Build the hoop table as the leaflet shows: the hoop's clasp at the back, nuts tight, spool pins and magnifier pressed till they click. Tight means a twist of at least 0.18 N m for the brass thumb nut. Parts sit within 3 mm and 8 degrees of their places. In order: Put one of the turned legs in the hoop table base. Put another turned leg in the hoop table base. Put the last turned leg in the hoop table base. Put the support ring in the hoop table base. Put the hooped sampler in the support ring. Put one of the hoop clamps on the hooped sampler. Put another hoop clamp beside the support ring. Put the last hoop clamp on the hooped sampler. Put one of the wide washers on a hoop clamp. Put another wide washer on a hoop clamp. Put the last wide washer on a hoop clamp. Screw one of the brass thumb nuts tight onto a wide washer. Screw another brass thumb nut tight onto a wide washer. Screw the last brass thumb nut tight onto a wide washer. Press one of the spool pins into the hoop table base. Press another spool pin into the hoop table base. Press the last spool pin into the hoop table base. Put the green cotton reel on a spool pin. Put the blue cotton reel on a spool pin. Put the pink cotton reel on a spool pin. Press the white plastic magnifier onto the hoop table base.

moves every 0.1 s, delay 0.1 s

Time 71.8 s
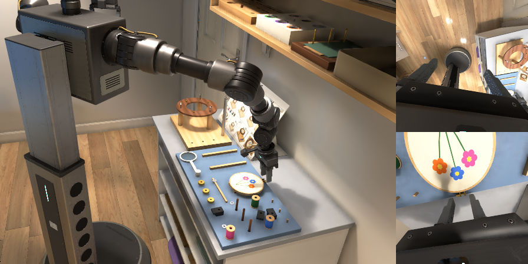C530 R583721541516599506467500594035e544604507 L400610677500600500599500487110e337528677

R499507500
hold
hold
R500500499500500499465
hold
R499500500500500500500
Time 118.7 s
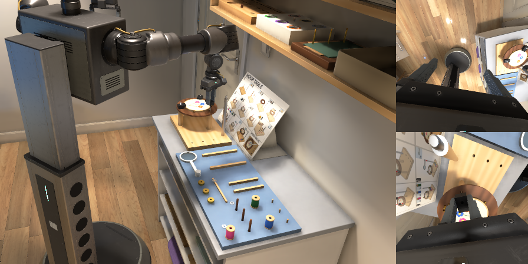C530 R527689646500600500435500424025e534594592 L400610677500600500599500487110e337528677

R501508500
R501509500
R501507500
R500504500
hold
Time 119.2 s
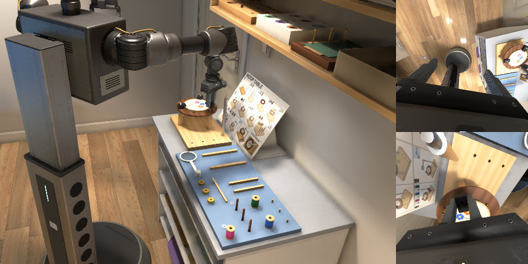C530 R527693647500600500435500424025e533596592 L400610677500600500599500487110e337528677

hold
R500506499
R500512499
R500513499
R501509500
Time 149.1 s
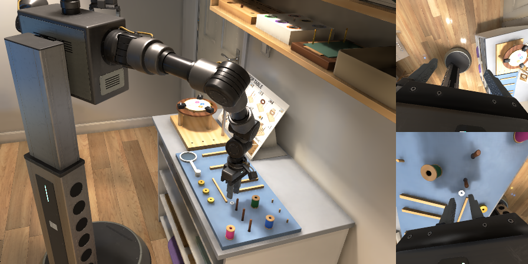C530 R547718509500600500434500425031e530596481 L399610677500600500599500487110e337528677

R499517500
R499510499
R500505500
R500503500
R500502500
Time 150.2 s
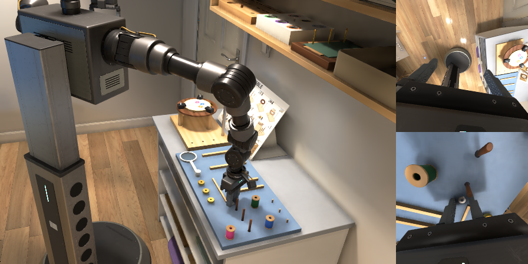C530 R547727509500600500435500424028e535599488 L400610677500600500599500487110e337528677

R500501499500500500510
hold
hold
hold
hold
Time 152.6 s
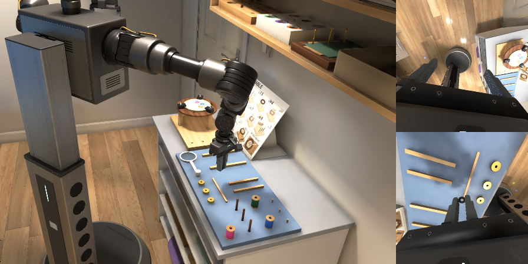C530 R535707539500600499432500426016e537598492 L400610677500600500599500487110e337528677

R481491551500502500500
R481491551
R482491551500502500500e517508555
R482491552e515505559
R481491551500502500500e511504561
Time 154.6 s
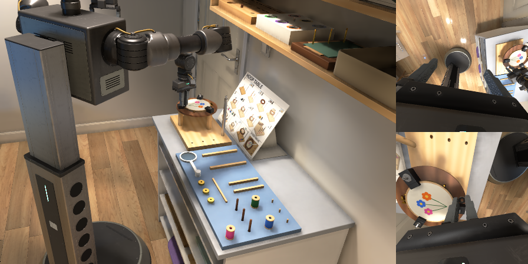C530 R494691645500600499423499436016e527598601 L400610677500600500599500487110e337528676

R494498519501501500500e487496515
R497499510e492494509
hold
hold
hold
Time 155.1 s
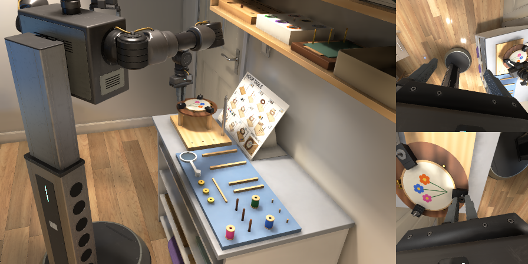C530 R490690653500600500423500437016e520596607 L400610677500600500599500487110e337528677

hold
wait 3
R500504499
R500509499
R500510500
R500508500
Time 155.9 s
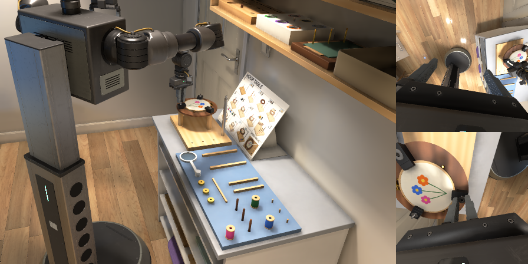C530 R490693653500600500423500437016e520597607 L400610677500600500599500487110e337528677

hold
hold
R500500500
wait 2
R500503500
R500505500
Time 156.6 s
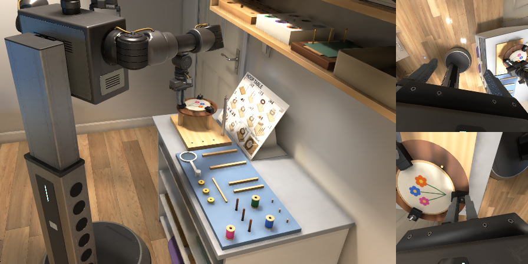C530 R490694653500600500423500437016e520599608 L400610677500600500599500487110e337528677

R500504500
R500502500
hold
hold
R500500500500500500512
hold
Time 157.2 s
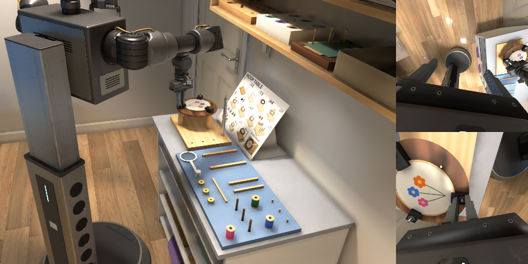C530 R490696653500600500423500437016e520600608 L400610677500600500599500487110e337528677

hold
hold
hold
hold
R502490491500500500510
R504482480
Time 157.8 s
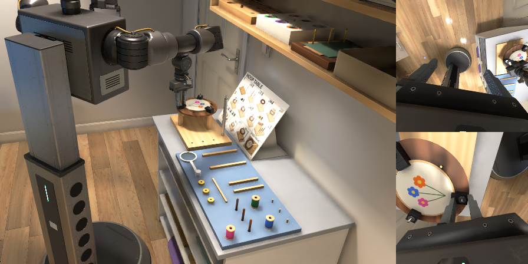C530 R490695653500600500423500437035e520600608 L400610677500600500599500487110e337528677

R507489464500499500500
R510503451500498500500
R511510446500497500500
R511511445
R511511446499498501500
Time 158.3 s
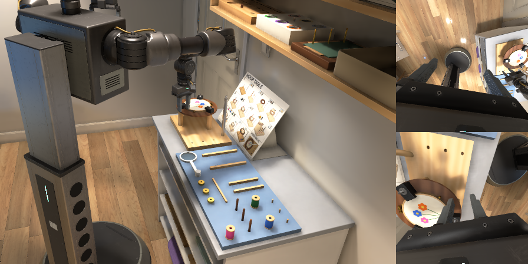C530 R495694631501600500425501434038e532598594 L400610677500600500599500487110e337528677

R511512446499497501500
R511511445
R510511445500498500500e516506457
R510511446500498500500
R511511446499498500500
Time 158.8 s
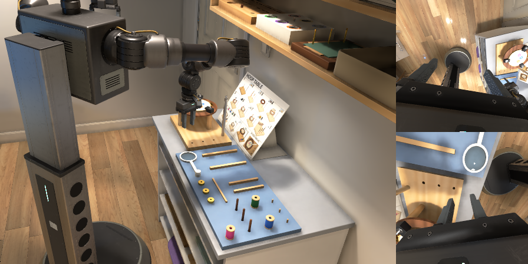C530 R502700603500600500427500431038e543602572 L400610677500600500599500487110e337528677

R511511446499497500500
R511511446500497500500
R511511446500498500500
R511511446500498500500
R511511445500498500500
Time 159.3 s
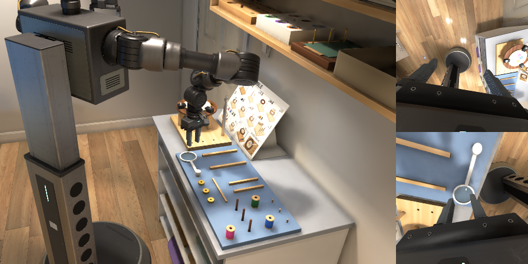C530 R508706575500600500430500428038e549606543 L400610677500600500599500487110e337528677

R510511446500498500500
R511511446500498500500
R511510448500498500500
R509509453500498500500
R507507461500498500500
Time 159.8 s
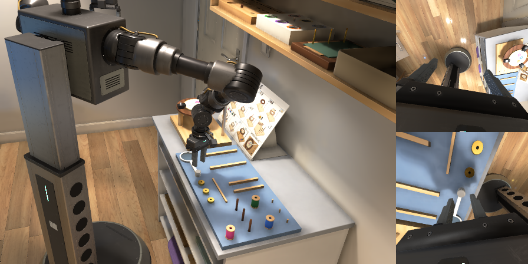C530 R515711547500600500433500426038e544605508 L400610677500600500599500487110e337528677

R506505471
R505504480500499500500
R502502490
hold
R500500500
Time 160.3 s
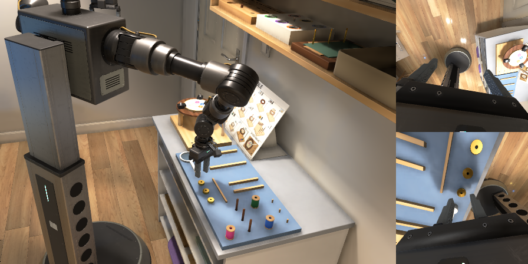C530 R517714535500600500435500424038e538601494 L400610677500600500599500487110e337528677

hold
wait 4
R500510500
R500519500
R500524500
R501522501501500499500
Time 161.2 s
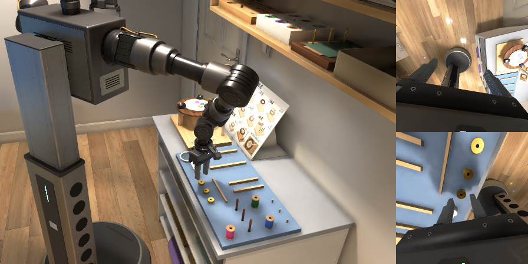C530 R517718535500600499435499424038e539603497 L399610677500600500599500487110e337528677

R501518500
R500513499
R499507500500500500500
hold
R500500500
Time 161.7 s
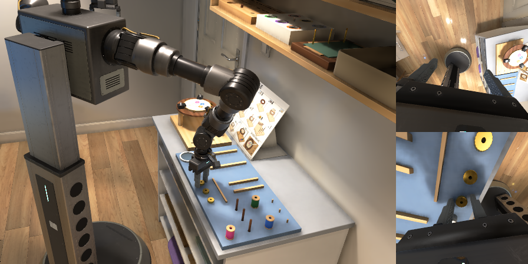C530 R517726535500600500435500424038e541607502 L400610677500600500599500487110e337528677

hold
hold
R500500500500500500462
hold
hold
hold
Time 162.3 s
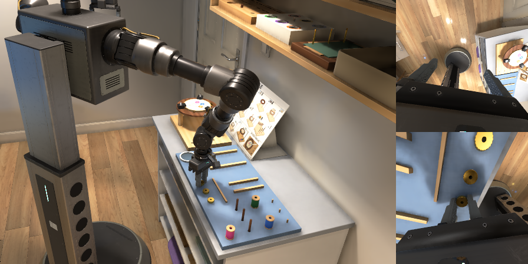C530 R517726535500600500435500424025e541607502 L400610677500600500599500487110e337528677

hold
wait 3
R500485502
R500471506500499500500
R501466519500497500500
R501470534500495500500
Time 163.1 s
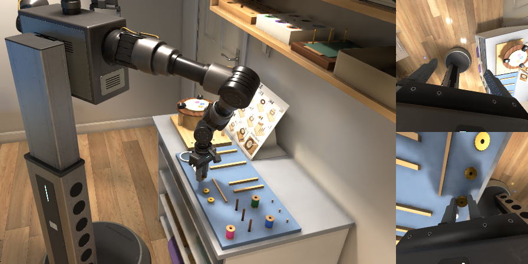C530 R518719537500600500435501424025e540604499 L400610677500600500599500487110e337528677

R502477546499494500500
R503483553499493500500
R503486555499493500500
R503486554500493500500
R502485553500493500500
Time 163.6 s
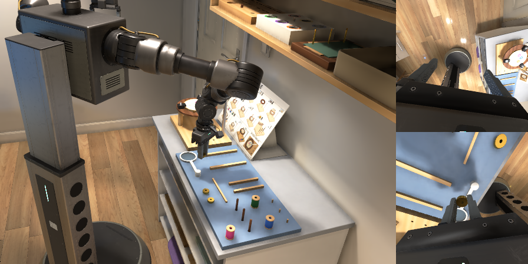C530 R518708562500600500445500417025e546606515 L400610678500600500599500487110e337528677

R501485553500493500500
R502485554500493500500
R502485554500493500500
R502486554500492500500
R502486554500492499500
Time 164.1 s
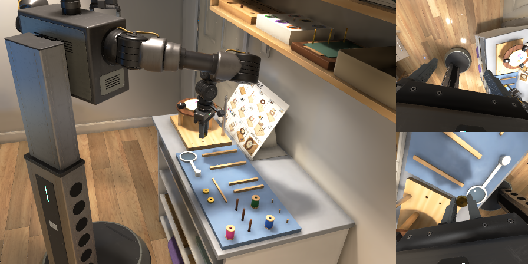C530 R519700590500600500456500410025e549606542 L400610677500600500599500487110e337528677

R502487554500493499500
R501488554500493500500e492489549
R500489554500492500500e489482551
R500490555501492500500e486485550
R500491554501493500500e484491547
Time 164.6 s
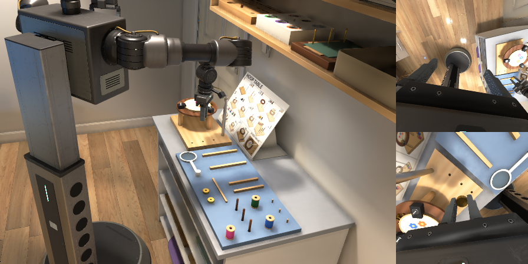C530 R519694619500600499469500405025e545600568 L400610677500600500599500487110e337528677

R499492555501493500500
R498494555500492499500
R498495555500492499500
R497497555501493500500e470490547
R497497555501493500500
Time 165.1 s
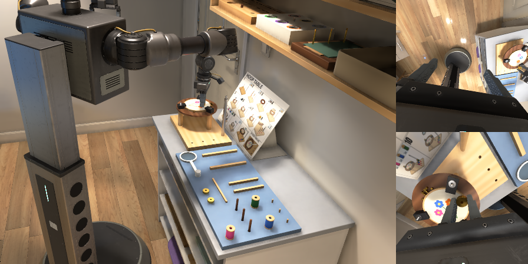C530 R517691647500600499482499402025e533597592 L400610677500600500599500487110e337528677

R498496554501492499500
R498497552500492499500
R498499546500493499500
R498499539500495499500
R498500529500496500500
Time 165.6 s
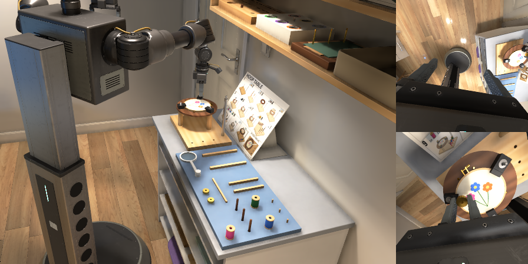C530 R515690674500600499495499400025e510597616 L400610677500600500599500487110e337528677

R499499520501497500500
R500499511
hold
hold
hold
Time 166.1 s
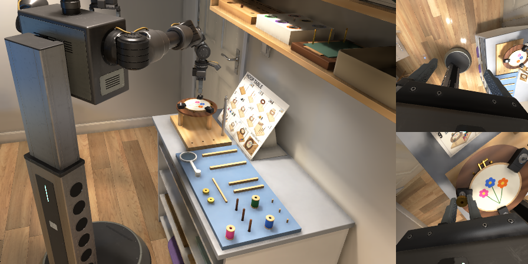C530 R514690682500600500499500400025e495601624 L400610677500600500599500487110e337528677

hold
hold
hold
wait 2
R501503499e501500500
R501507499e500503500
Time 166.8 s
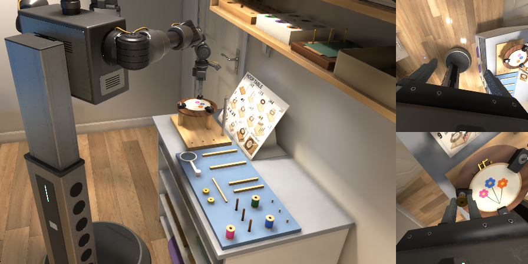C530 R515690682500600500498500400025e496601624 L400610677500600500599500487110e337528677

R501508500e499504500
R500507500e500502500
R500505500e500502500
R500505500e499503501
hold
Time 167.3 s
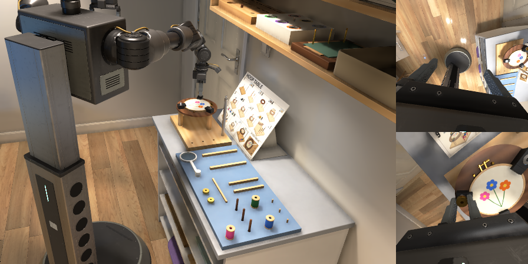C530 R515693681500600500498500400025e495603624 L400610677500600500599500487110e337528677

hold
hold
R500501500500523500500
R500501500500545500500
R500501500500556500500
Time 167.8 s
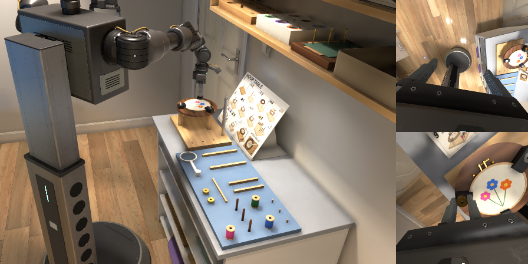C530 R515694681500600500487500401025e494604625 L400610677500600500599500487110e337528677

R500501500500557500500e485513505
R500501500500558500500e491508503
R500501500500557500500e497503501
R500501500500557500500e499501500
R501501500500557500500e499501500
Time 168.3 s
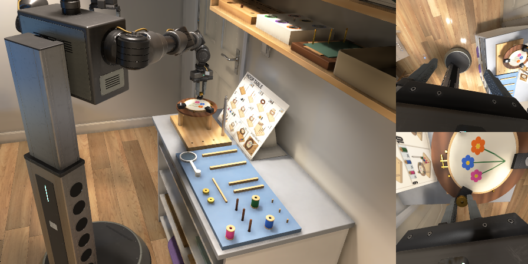C530 R515694681500600500409500459025e489609626 L399610677500600500599500487110e337528677

R501501500500556500500e500501500
R501501500500556500500e503499499
R501501500500556500500e504498499
R501501500500557500500e502499499
R501501500500557500500e500501500
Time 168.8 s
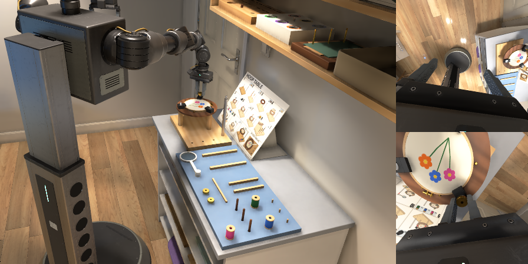C530 R515694681500600500418500557025e490608626 L399610677500600500599500487110e337528677

R501501500500557500500e500501500
R501501499500557500500e500501500
R501501499500556500500e500501500
R501501499500557500500e502500499
R501501499500556500500e502500499
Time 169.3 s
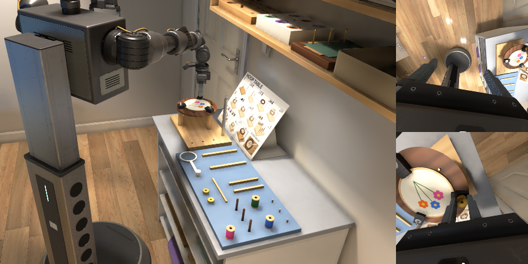C530 R515694681500600500507500600025e490609626 L399610677500600500599500487110e337528677

R501501499500556500500e500501500
R501500499500557500500e501500500
R500500499500557500500e501500499
R500500499500557500500e500500500
R500500499500557500500e498501500
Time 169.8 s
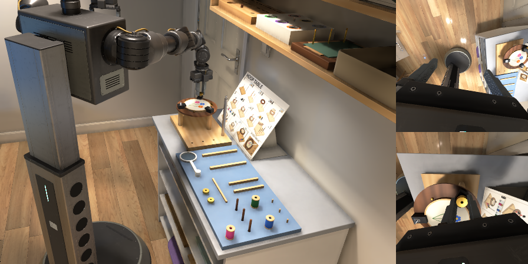C530 R515694681500600500589500546025e490608626 L400610678500600500599500487110e337528677

R500500499500557500500e500500499
R500500499500556500500e500500501
R500500499500556500500e500500501
R500500499500556500500
R500500499500553500500e494504502
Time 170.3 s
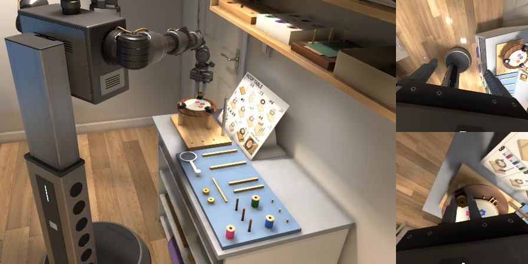C530 R515694681500600500586500448025e490609626 L400610677500600500599500487110e337528677

R500500499500534500500
R500500499500514500500
hold
hold
R500500499500499500510
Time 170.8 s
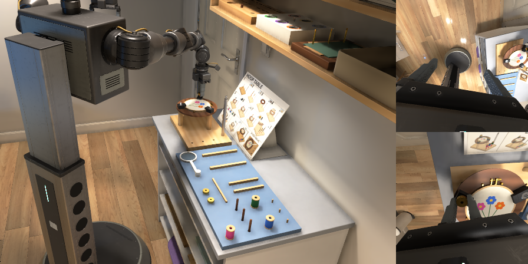C530 R515694681500600500549500413025e488610626 L400610677500600500599500487110e337528677

hold
hold
hold
R500500500500496500500
R500500501500477500500e511492497
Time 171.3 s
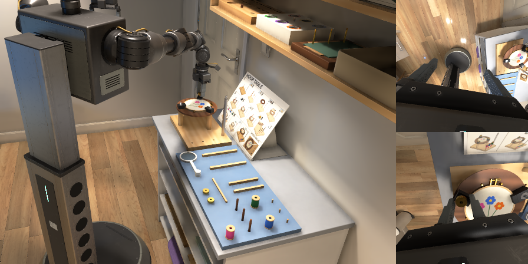C530 R515694681500600500550500413035e488610626 L400610677500600500599500487110e337528677

R500500501500455500500
R500499500500444500500
R501499499500442500500
R500499499500443500500
R500500499500443500500e506493498
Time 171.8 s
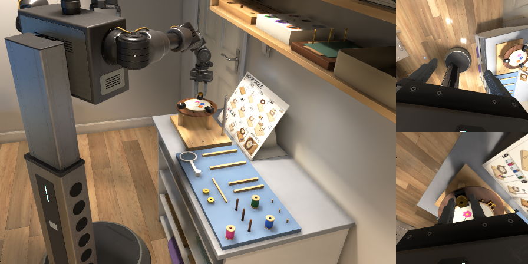C530 R515694681500600500598500480035e495604624 L400610677500600500599500487110e337528677

R500500500500442500500e502498499
R500500500500442500500e500501500
R500500500500442500500e499502500
R500500500500443500500e499501500
R500500500500443500500e500500500
